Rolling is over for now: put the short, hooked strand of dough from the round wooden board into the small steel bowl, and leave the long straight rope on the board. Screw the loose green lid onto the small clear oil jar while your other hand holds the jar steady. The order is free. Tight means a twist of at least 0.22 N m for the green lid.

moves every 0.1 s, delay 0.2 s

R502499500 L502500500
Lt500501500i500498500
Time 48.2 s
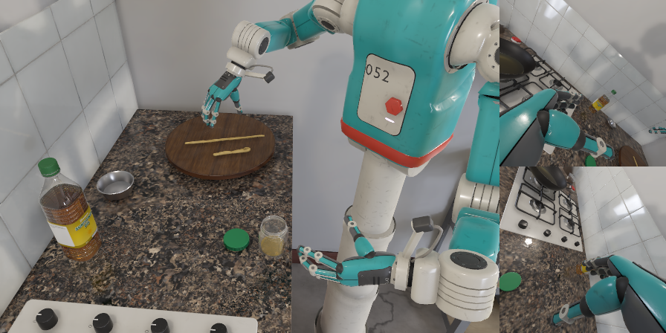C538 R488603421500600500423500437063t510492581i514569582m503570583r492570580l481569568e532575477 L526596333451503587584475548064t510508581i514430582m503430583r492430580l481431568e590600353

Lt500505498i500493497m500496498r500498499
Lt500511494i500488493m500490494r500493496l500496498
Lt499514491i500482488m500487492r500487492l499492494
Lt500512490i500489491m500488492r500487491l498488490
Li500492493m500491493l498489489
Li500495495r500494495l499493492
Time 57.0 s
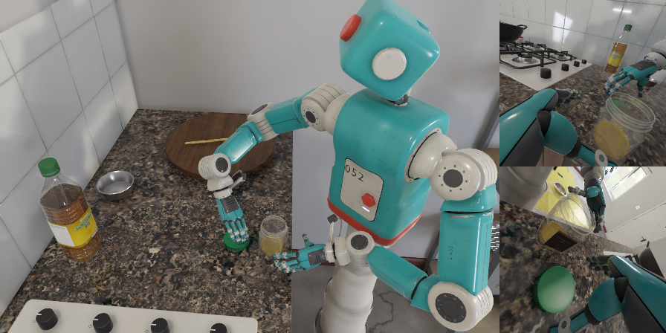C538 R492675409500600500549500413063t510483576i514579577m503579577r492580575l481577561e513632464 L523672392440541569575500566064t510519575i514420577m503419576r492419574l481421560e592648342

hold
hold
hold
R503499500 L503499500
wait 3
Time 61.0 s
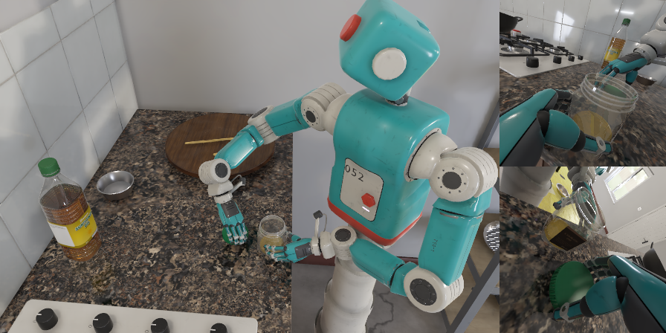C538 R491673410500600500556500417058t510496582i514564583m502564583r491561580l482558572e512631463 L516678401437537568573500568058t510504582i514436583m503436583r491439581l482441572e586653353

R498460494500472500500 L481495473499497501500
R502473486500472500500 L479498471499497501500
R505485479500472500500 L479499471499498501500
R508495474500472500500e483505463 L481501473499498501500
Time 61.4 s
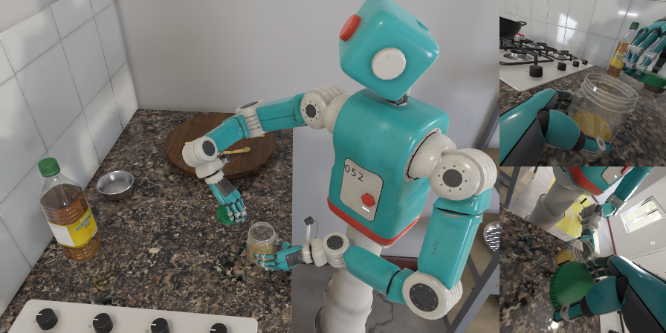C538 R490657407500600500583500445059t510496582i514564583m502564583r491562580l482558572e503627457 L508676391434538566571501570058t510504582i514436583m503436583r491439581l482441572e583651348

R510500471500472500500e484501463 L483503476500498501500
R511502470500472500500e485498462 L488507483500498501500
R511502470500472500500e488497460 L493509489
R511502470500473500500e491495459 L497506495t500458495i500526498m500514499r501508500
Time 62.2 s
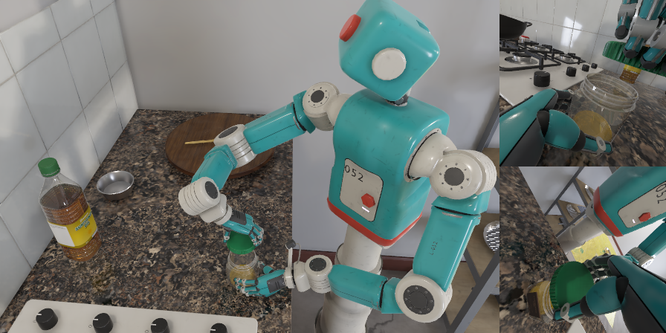C538 R497658384499600500598501519059t510496582i514564583m502564583r491562580l482558572e493626427 L499679379432537563569503573058t510504582i514436583m503437583r492439581l482441572e579649347

hold
hold
R502499501500500500500
hold
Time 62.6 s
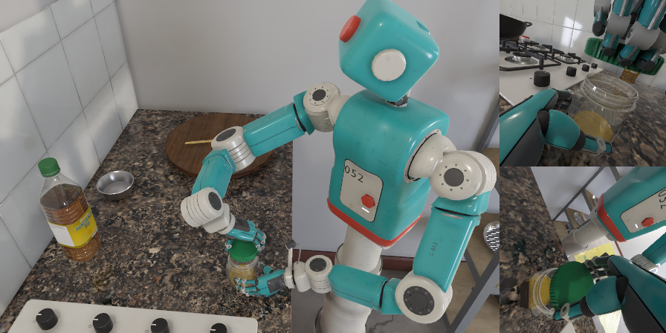C538 R497658382500600500597501526059t510496582i514564583m502564583r491562580l482558572e493624424 L499679379432537563569503573058t510504582i514436583m503437583r492439581l482441572e579650347

hold
R501508501500500499500 Lt498458495
R500515502501500499500e500499498
R499515502501500499500e499497498
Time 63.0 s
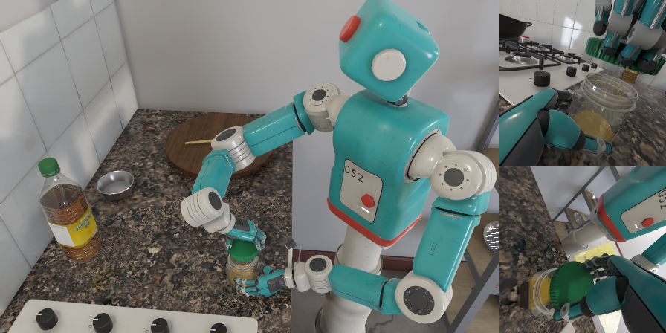C538 R497658382500600500597500526059t510496582i514564583m502564583r491562580l482558572e493624424 L499679379432537563569503573058t510504582i514436583m503437583r492439581l482441572e579650347

R500511502e499498496
R501508501e500500497
R502506501e500499497
R502503500
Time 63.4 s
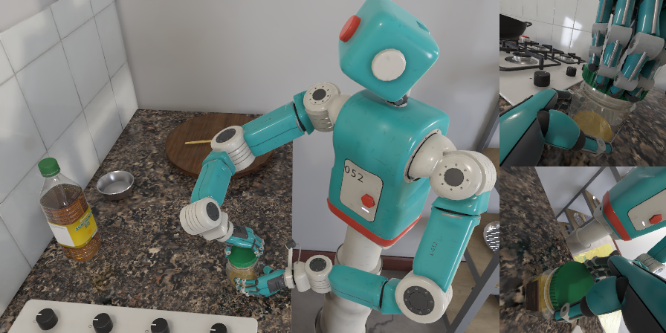C538 R496665382501600501597498526059t510496582i514564583m502564583r491562580l482558572e493624424 L499679379432537563569503573058t510504582i514436583m503437583r492439581l482441572e579650347

R502501500
hold
hold
R502500500500514500500t501543495i498476498m502485499r502494500
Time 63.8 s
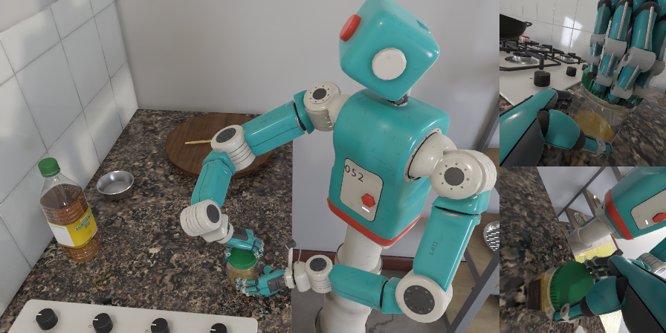C538 R496665382501600500597499526059t510495582i514563583m502564583r491561580l482558572e493624424 L499679379432537563569503573058t510504582i514436583m503437583r492439581l482441572e579649347

R503500500500529500500
R503501500500542500500
R503501499500549499500t502542496i498477498m501486499
R502501499500553499500 Lt499459496
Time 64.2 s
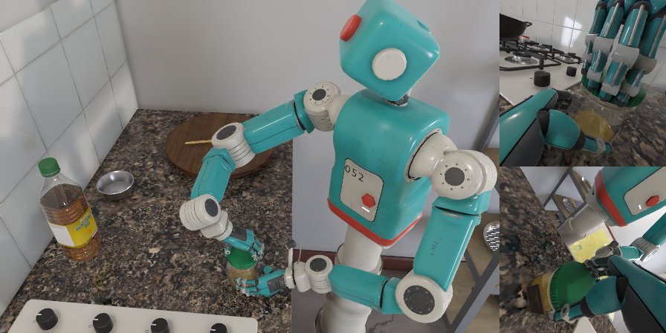C538 R497665382501600500600499499059t509495582i515563583m503564583r492561580l482558572e493624427 L499679379432537563569502572058t510504582i514436583m503437583r492439581l482441572e579649347

R502501499500554500500
R502501498500554500500e505494532
R501501498500554500500t503541497i497477499m500486499
R501501498500554500500
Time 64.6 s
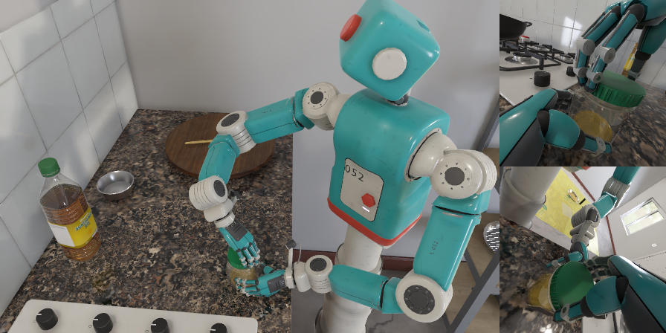C538 R497665382501600500573499431059t509495582i515563583m503564583r492562580l482558572e494625441 L499679379432537563569503572058t510504582i514436583m503437583r492439581l482441572e579649347

R501501499499554500500
R501501499499553499500
R501501498499553500500
R500501498499554500500
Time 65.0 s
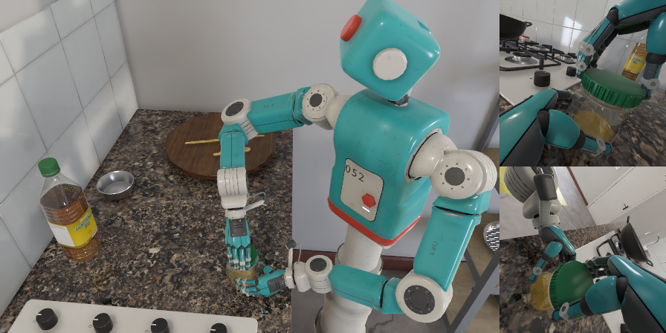C538 R497666381500600499495500400059t511495582i514564582m502564583r491561580l482558572e498623452 L499679379432537563569503572058t510504582i514436583m503437583r492439581l482441572e579649347

R499501499499555500500
R499501499500555501500
R499501499500555501500t500541497i499478499
R499501500499554501500
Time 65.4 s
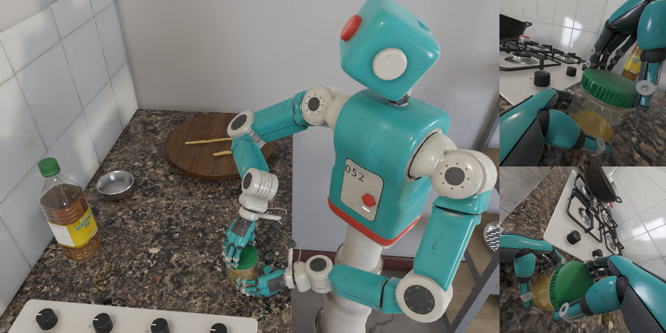C538 R496666381500600499427499431059t511495582i513563583m502564583r491561580l482558572e502634447 L499679379432537563569503573058t510504582i514436583m503437583r492439581l482441572e578649347

R499501501499552501500
R501501500500540500500e507511470
R502501498500526500500e480482478
R501501500500519500500e462459480
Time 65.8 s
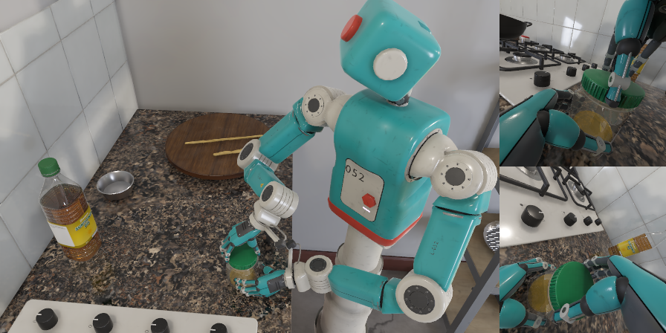C538 R496666381499600499400499493059t509495582i514563583m502564583r491561580l482558572e507643433 L499679379432537563569503572058t510504582i514436583m503437583r492439581l482441572e578649347

R499501503501519500500t506541497e467458480
R499501503501519500500e480468481
R500501502500520501500e488476481
R500501502500532501500e492476474
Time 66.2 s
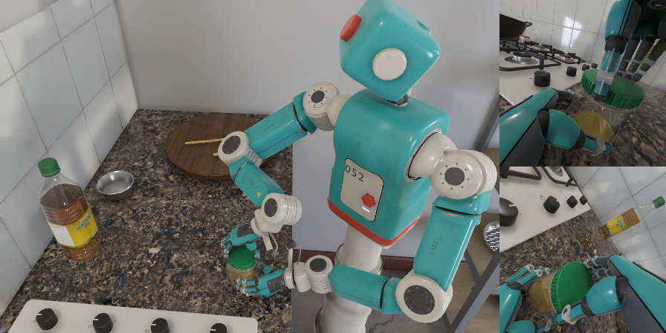C538 R496666381499600500402499519059t508495582i514563583m502564583r491562580l482558572e494628425 L499679379432537563569503572058t510504582i514436583m503437583r492439581l482441572e579649347

R500501502500544500500e496478470
R500501502500545500500t504541497e499483475
R500501503500539501500e501490483
R501501502500525501500
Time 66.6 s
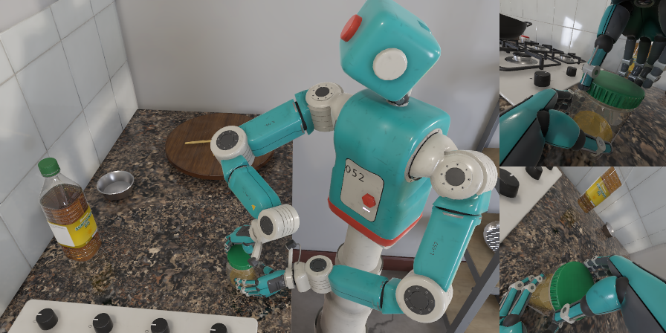C538 R495666381499600500425499566059t509495582i514563583m502564583r491562580l482558572e492619415 L499679379432537563569502572058t510504582i514436583m503437583r492439581l482441572e579649347

hold
hold
R501499501
Lt500460496i499526498m501513499r499508500
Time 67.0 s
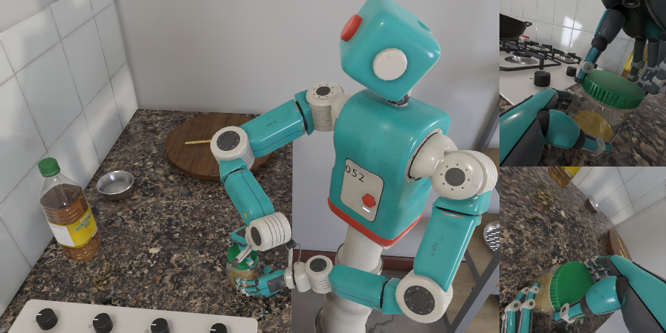C538 R495666381499600500441499581059t510495582i514563583m502564583r492561580l482558572e493618413 L499679379432537563569502572058t510504582i514436583m503437583r492439581l482441572e579649347

hold
R501500501
Rt503538498i498481499m501488499
Rt501517502i499491501m500495500r501498500
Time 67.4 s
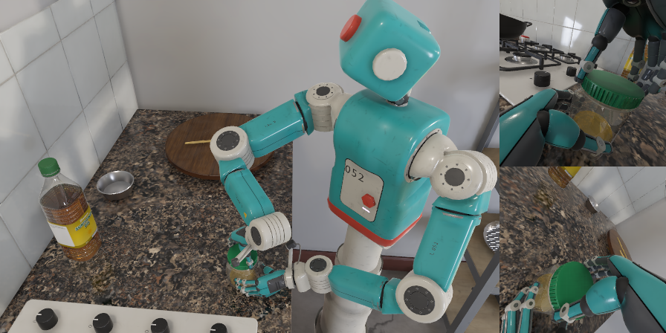C538 R495666382499600500441499581059t510495582i514563583m502564583r492561580l482558572e493618413 L499679379432537563569503572058t510504582i514436583m503437583r491439581l482441572e579649347

Rt500499500i500501500m500501500r500501500
Rt500497499i500503500m500503500r500503500l500502500
Rt500496498i500504500m500504500r500505500l500503499
Rt500497498i500504500m500504500l500504499
Ri500503499m500504499r500504500l500504498
Rt500501500i500504498m500505499r500507498l500509495
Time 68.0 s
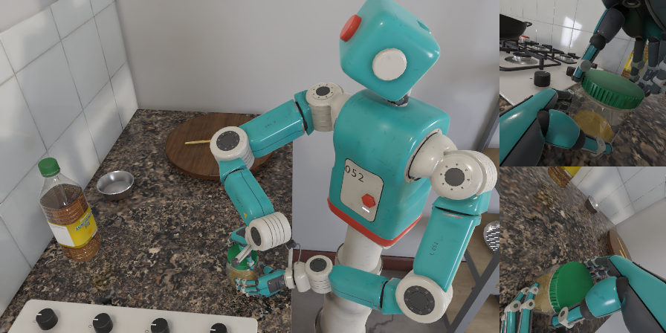C538 R495666382499600501441499581063t510490580i514569582m502568583r491566580l482561571e493618413 L499679379432537563569503572058t510504582i514436583m503437583r491439581l482441572e579649347

R501499500500499500500t500501501
R501500500500489500500l499507496e498492499
R501501500500475500500t500499500
R501500500500461500500e494486506 Lr501509500
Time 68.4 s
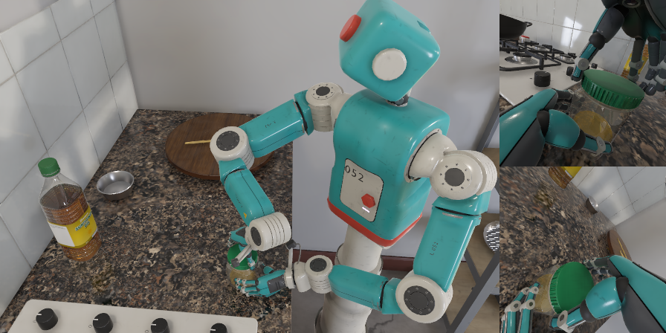C538 R495666381499600500436499577063t510490580i514570582m502573582r491572578l482567568e492617413 L499679379432537563569503572058t510504582i514436583m503437583r491439581l482441572e579649347

R502500500500450500500l499503498
R502500500500445500500
R502499500500444500500
R502499500500443500500l499504497
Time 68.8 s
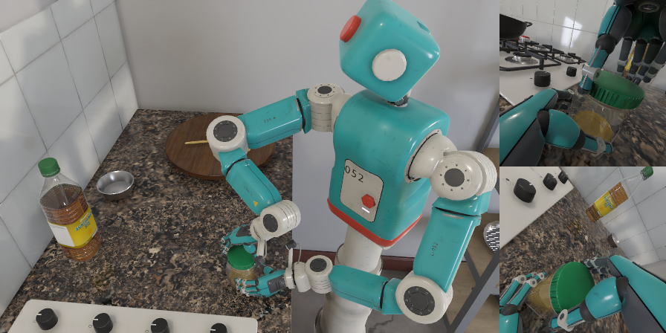C538 R495666381499600500402499521063t510489580i514570582m502573582r491573578l482569568e489612418 L499679379432537563569503572058t510504582i514436583m503437583r492439581l482441572e579650347

R503499500500443500500
R503499500500444500500l500503498
R503500500500444500500e503495541
R503500500500443500500
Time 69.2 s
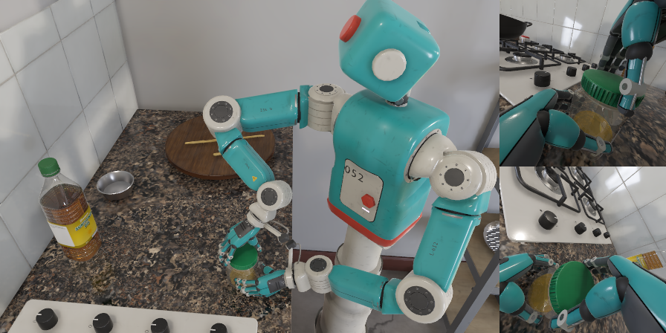C538 R496666381500600499418499443063t510489580i514571582m502573582r491573578l481571566e488606433 L499679379432537563569503573058t510504582i514436583m503437583r492439581l482441572e579650347

R503500501500443500500e505494525
R503499501500448500500e502490511
R503499500499456500500e498484496
R502498499498472500500i500501499
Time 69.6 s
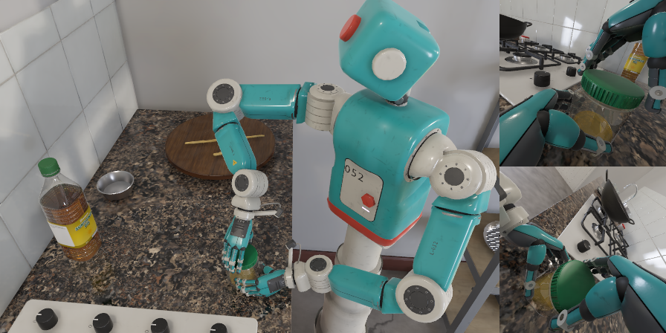C538 R497667382501600500483500401063t510489580i514571581m502573582r491573578l482572565e490604444 L499679379432537563569503572058t510504582i514436583m503437583r492439581l482441572e579649347

R501498499499488501500e498491492
hold
R502500500
R502500500500500500500
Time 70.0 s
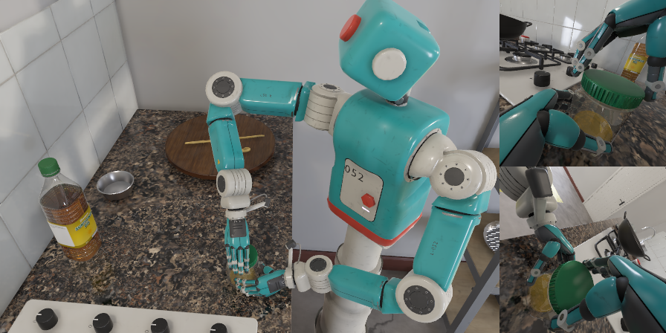C538 R497666381500600499509499400063t510489580i514570582m502573582r491573578l482572565e489600442 L499679379432537563569503572058t510504582i514436583m503437583r492439581l482441572e579649347

hold
hold
Rt500508502i500492501m500490501r500494502l500491505
Rt500513502i500488501m500486501r500490502l500488506
Ri500496501r500490501l500490505
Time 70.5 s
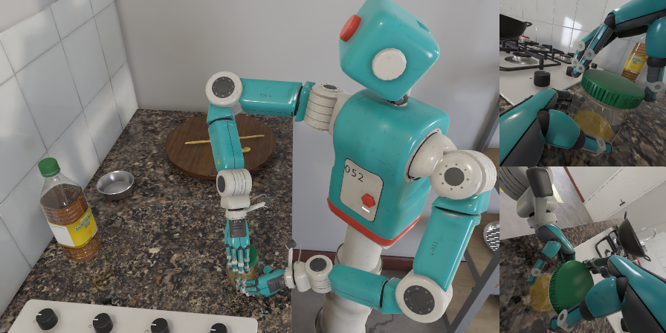C538 R497666381500600499509499400063t510489580i514569582m502573582r491573578l482572566e489600442 L499679379432537563569503572058t510504582i514436583m503437583r492439581l482441572e579649347

Rt500501500i500501499m500501500r500495500l500499500
Rt500516502i500494501m501498500
Rt501531500i499484502m501492500
R503500499500503500500t501538497i499480502m500489500
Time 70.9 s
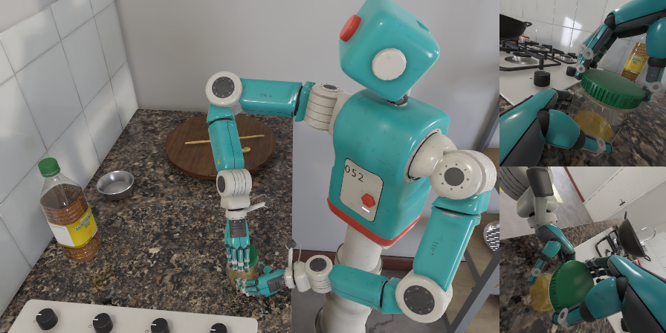C538 R497666381500600499509499400062t510493581i514566583m502565583r491562580l482560572e489600442 L499679379432537563569503573058t510504582i514436583m503437583r492439581l482441572e579649347

R503500499500515500500i499480502e504521511
R502500499500528500500t502541495i500475498m500484498r500494500l499498501
R499501499500540500500t504541495
R499500498500546500500t505542495m500483498r501493501
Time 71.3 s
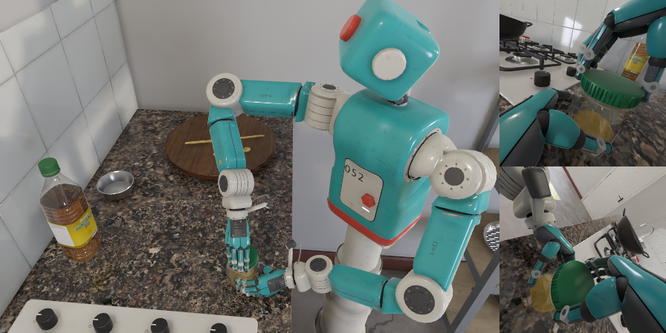C538 R497666381501600499500499400059t508496581i514565583m502565583r491563580l482561571e490603444 L499679379432537563569503573058t510504582i514436583m503437583r492439581l482441572e579649347

R500500499500549501500
R500500499500550501500e497516476
R500500499500549501500i499478499m500485499r500496500
R500500499500547500500
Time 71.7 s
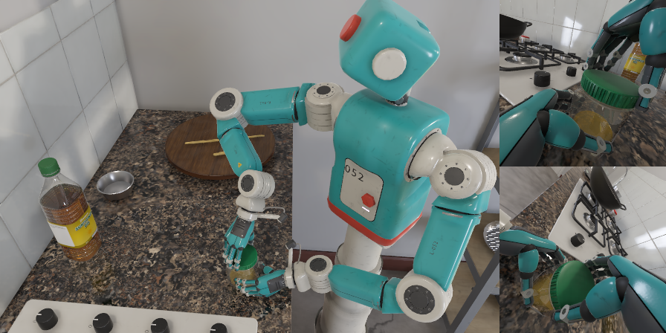C538 R496666381500600499435499424059t510495582i514564583m502564582r492561580l481559572e490614441 L499679379432537563569503572058t511504582i514436583m503437583r492439581l482441572e579649347

R500500500500543500500e501511469
R500500501500537501500
R500500501500529501500
R501500501500523500500
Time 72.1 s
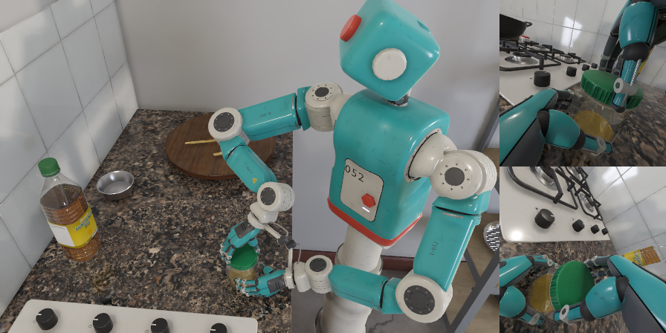C538 R496666381499600499402499479059t510495582i514564583m502564583r491561580l481559572e491619429 L499679379432537563569503572058t511504582i514436583m503437583r492439581l482441572e579649347

R501500501501520500500
R500500501501519500500t506542495
R500500501500519500500e502502489
R501500501500518500500t509543495i498478499
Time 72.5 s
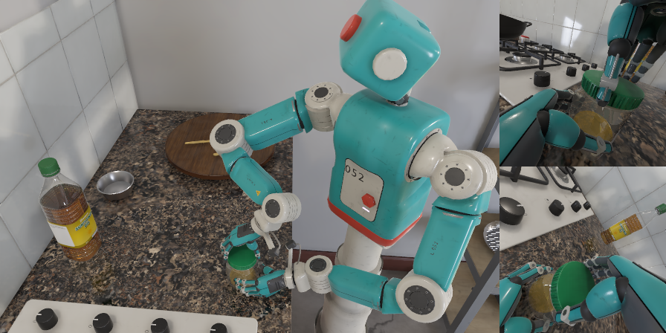C538 R496667381498600500400498509059t508495581i515563583m503564583r491561580l481559572e492622425 L499679379432537563569503572058t510504582i514436583m503437583r492439581l482441572e579649347

R501500501500514500500e500498491
R501500501500509500500t511542495
R500500501500507500500
R501499501500498500500t512542495m499484498 L501499501500500500500m499514499r501508500
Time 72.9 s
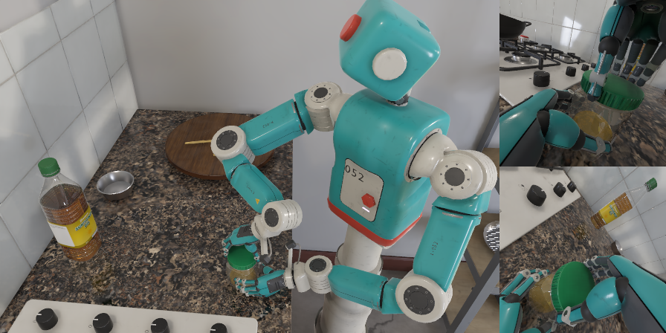C538 R496667381498600500405498532059t506495581i515563583m503565583r492562580l481559572e492623422 L499679379432537564569503572057t510503582i514436583m504437583r492439581l482441572e579649347

hold
Rt512542495
R501500500
hold
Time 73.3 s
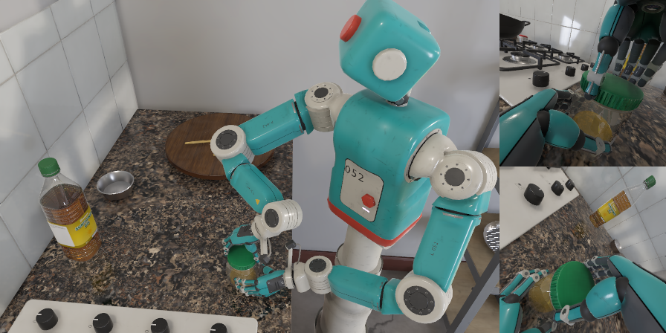C538 R496666381498600500405498532059t510495582i514563583m503564583r491561580l481559572e492622421 L499679379433537564570502571057t509503582i514436583m503437583r493438581l482441572e578649346

Rt505522502i499489501m499492500r500498500 Lt500480501i500513501m500507500r500504500
Rt499500500i501500500m500500501r500501500 Lt501500500i500500501m500501500r500501500
Rt500498500i500502500m500502500r500502500l500502499 Lt500502499i500498500m500498500r500498500l500498499
Rt501497499i500504500m500504500r500504500l500504499 Lt500504498i500497499m500496500r500496500l500496499
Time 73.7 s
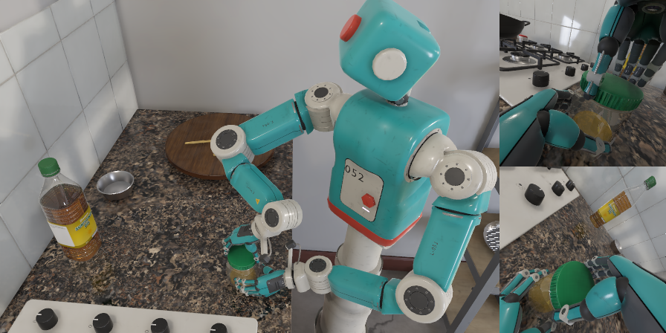C538 R496667381498600500405498532060t510494581i514564583m503564583r491561580l481559572e492622421 L499679379433537564570502571058t509504582i514435583m503436583r492438581l482441572e578649346

Rt502494498i500509497m500510497r500513497l500511495 Lt499507497i500491496m500486495r500486496l500489495
Rt502493496i500508496l500513493 Lt499512494i500487493m500487494r500486495l500485490
Rt501497498i500505497 Lt499507497i500490495r500489495
Rt500500499i500503498 Lt501504498
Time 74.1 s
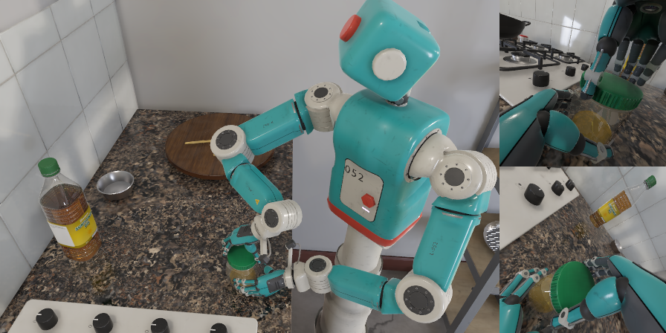C538 R496667381498600500405498532063t510488580i514571582m503572582r491570579l482565570e492622421 L499679380433537564569502572064t509510580i514428581m503427581r492428579l481433569e579649347

Rt500501500 Ll499496497
hold
R501492501m500499500 L506497496i500501500l500498498
R499478503500500501500e494484500 L513493489
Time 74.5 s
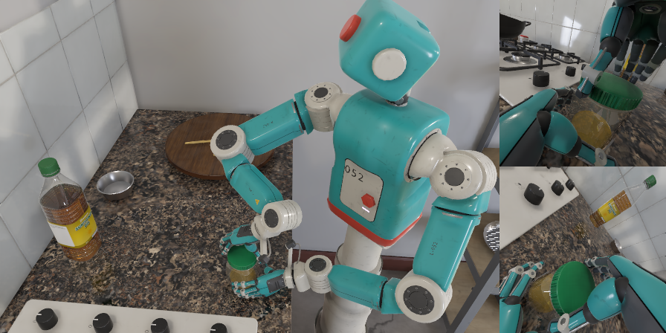C538 R496667381498600500405498532063t510487578i514572581m503575580r491575577l482570567e492622421 L499679380433537564569502572064t509516577i514421577m503421578r492421575l482425563e579649347

R493472512498502504500t499500500e490472507 L518486482r499500500
R483476525496506509500e489469522 L519476477
R475482536495508512500i500502498l500502498e493475535 L513467478499501499500
R471486541495509514500i500502498 L504461482499502499500
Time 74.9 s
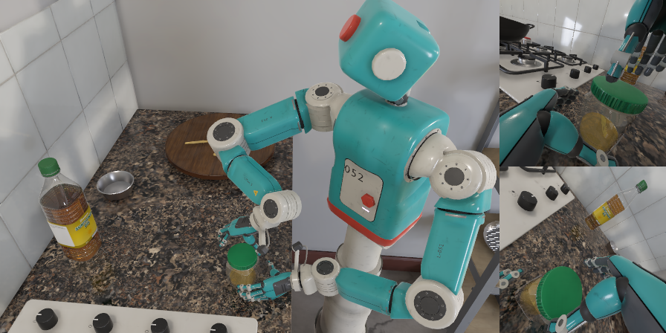C538 R493658384494600498406495534063t510487578i514572581m503575580r491575577l482571566e489613426 L504675374433537564569502572064t510516577i514422577m503421578r492421575l482424562e585646339

R470488542495509514500 L498458486499502499500
R470489542496509515500 L495456487499502499500
R472490539497509514500 L494458488499502498500e487465477
R475491535498508513500 L495462490e480452476
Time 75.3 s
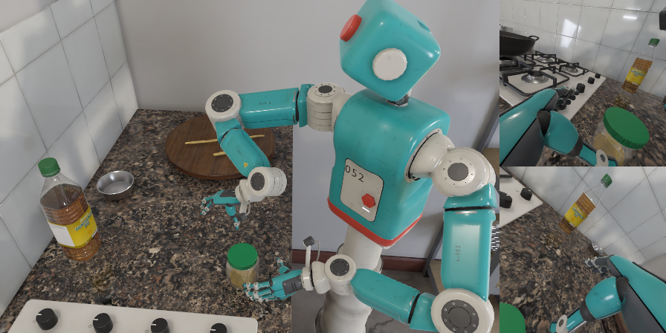C538 R480653401474596493414481547063t510487578i514572581m503575580r491575577l482571566e490608444 L505659367435539565571502570064t510516577i514422577m503421578r491421575l482424562e584634327

R477491532498507512500l499502499 L496465491500501499500e473437479
R477491532499507512500 L496465490499502499500e473425486
R476491533499508513500i500502498 L495463489e477423496
R475491535499508513500l500501499 L495462488499501499500e484426507
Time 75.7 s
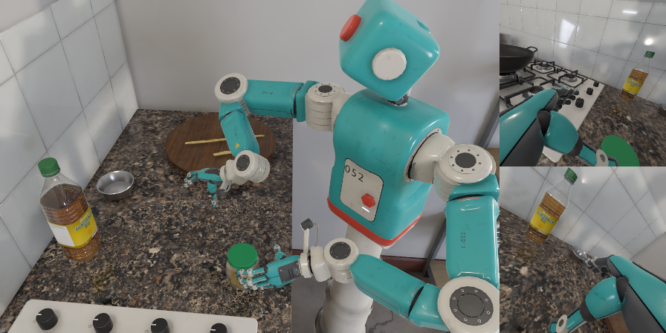C538 R470649414458591493423469556063t510487578i514572581m503575580r491575577l482572566e494606455 L503645363437541566573501569064t510516577i514422577m503421578r491421575l482424562e577618320

R474491536500508514500l500501499 L495461488499501499500e493433513
R478492532501507513500 L496466489499501499500e500450514
R484493524501506510500 L498474492e503468511
R491495514 L499484495
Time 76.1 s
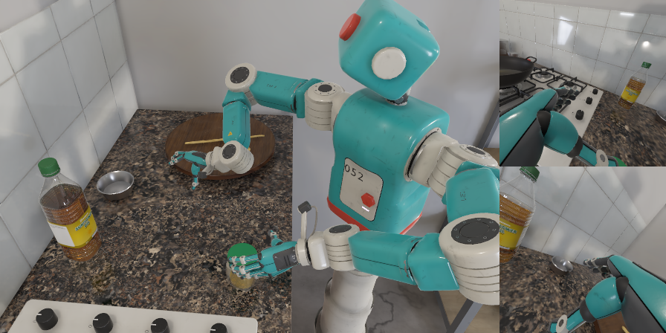C538 R456645431439580499439455565063t510487578i514572581m503575580r491575577l482572565e502605466 L500628358439543567574500567064t510516577i514422577m503421578r491421575l482424562e571582323

R497497505500501502500
Ri500502498 L501498499
hold
hold
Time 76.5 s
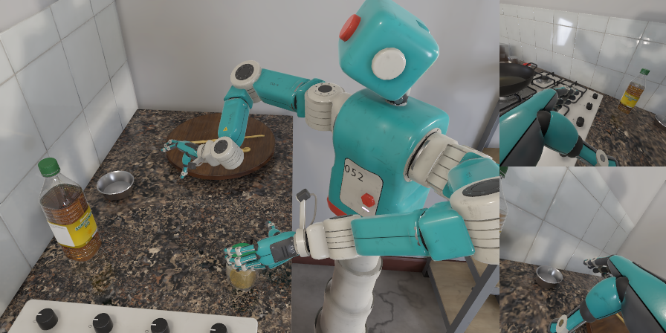C538 R453644436434575502445450567063t510487578i514572581m503575580r491575577l482572565e503605467 L499623356440543567574500567064t510516577i514422577m503421578r491421575l482424562e572578324

Rl500501499
hold
L502499501
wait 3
Rl499500500
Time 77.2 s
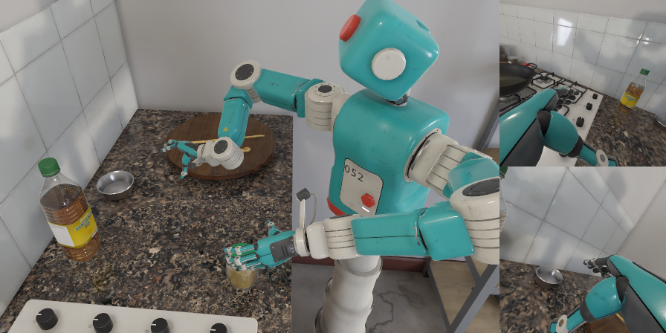C538 R453644436434575502445450567063t510487578i513573581m503575580r491575577l482572565e503605467 L499622356440543567574500567064t510516577i514422577m503421578r491421575l482424562e572578324

Rt500501501i499501499m500489501r500494502
Rt500503502i498499500m500469494r500477500l500487505
Rt500505503i497497501m501460479r501457486l503465500
Rm501469471r502460469l504457482
Rm502485477r503477468l504470471
Rm501495488r502494480l502489475
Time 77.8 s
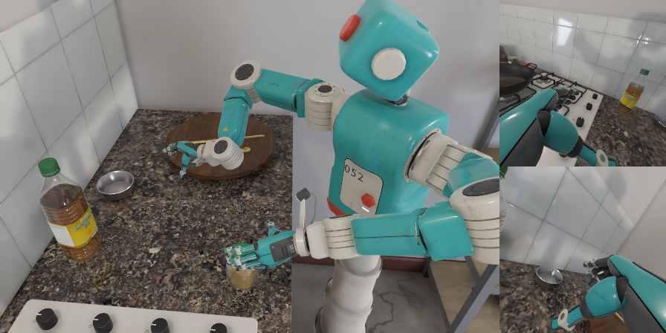C538 R453644436434575502445450567051t510491581i511569582m503534561r492532564l484536565e503605467 L499622356440543567574500567064t510516577i514422577m503421578r491421575l482424562e572578324

Rm500499496r500499493l501499488
Rm500500498r500500498
R503498506499502499500t500514501i499488501m500500499
R507495516497506497500l500500499
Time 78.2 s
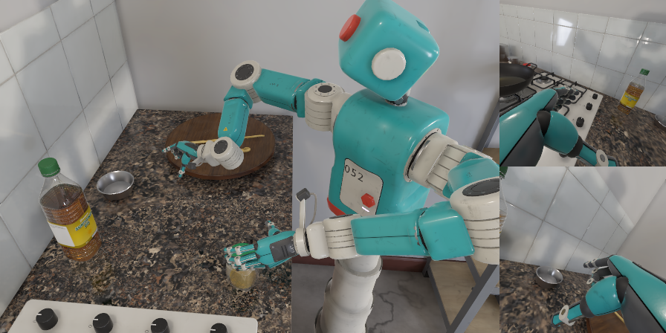C538 R453644436434575502445450567047t510492581i510569582m504529550r494526544l486525540e503605467 L499622356440543567574500567064t510516577i514422577m503421578r491421575l482424562e572578324

R510491527495510496500t500513500i500488500
R513489535494513495500t500509500i500490500
R515488539493515494500t500502500i500496500
R516488540492515494500t501508499i501491499m500500499r500500499
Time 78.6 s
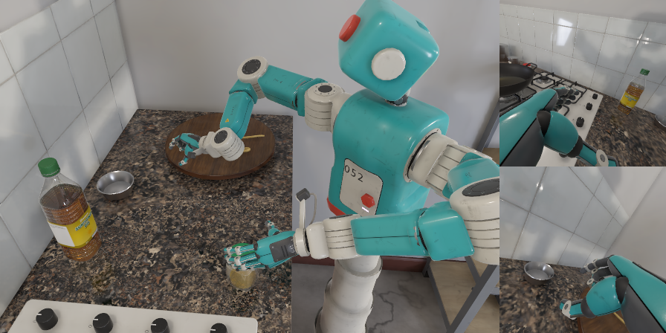C538 R456641446439579505452458577024t510508582i510554583m504529549r494526544l486525539e510603473 L499622356440543567574500567064t510516577i514422577m503421578r491421575l482424562e572578324

R517488539491515494500t501500500i500497500m500499500
R519489537491515495500t500503500i500498500m500500501
R521489536491516495500t500510499i501490498m499500500
R523488536491515495500t502524492i504477491m500500498r500500498l500500498
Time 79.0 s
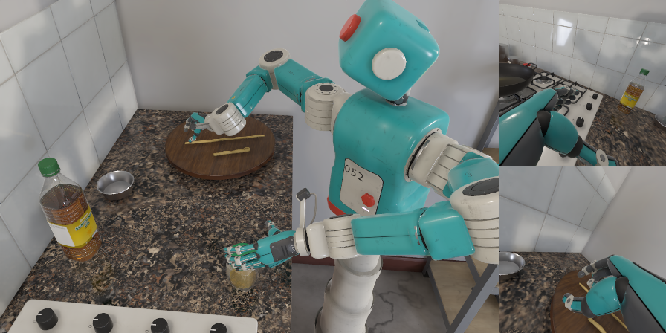C538 R463637463448585507467472590017t510511582i510549583m504528549r494526543l486525539e523601480 L499622356440543567574500567064t510516577i514422577m503421578r491421575l482424562e572578324

R525488535491515496500t500499500i500502500m500501500r500500501l500501500
R527489534491515496500t499492502m500500501r500500501l500500501e529503504
R527490533491515496500t499488503e529504503
R528490532491515497500e528503501
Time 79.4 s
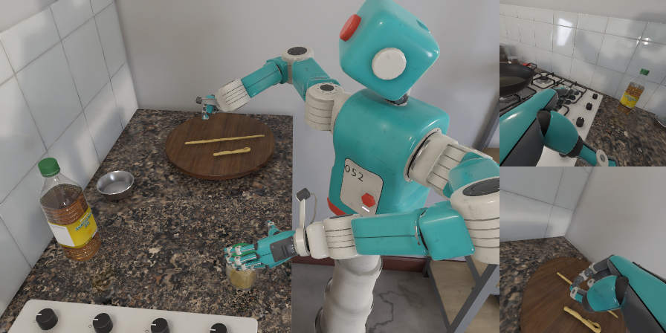C538 R473632477455589506487487598008t510518581i510543582m504529549r494526543l486526539e537601484 L499622356440543567574500567064t510516577i514422577m503421578r491421575l482424562e572578324

R525490528492513498500
R520492522494510499500
R513495513496506500500
R506498505498503500500
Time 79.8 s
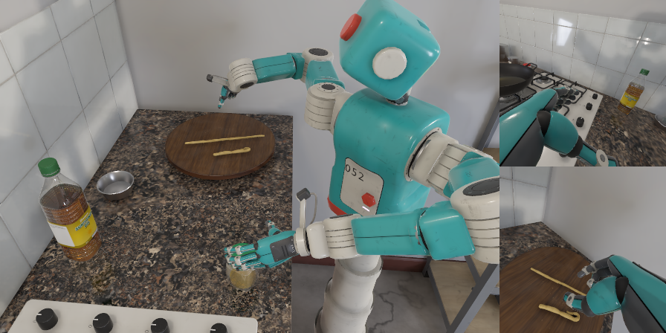C538 R482629489459591504505498600015t510513582i510548582m504529549r494526544l486525540e547602484 L499622356440543567574500567064t510516577i514422577m503421578r491421575l482424562e571578324

R502499501
hold
hold
R502500500 L503500500
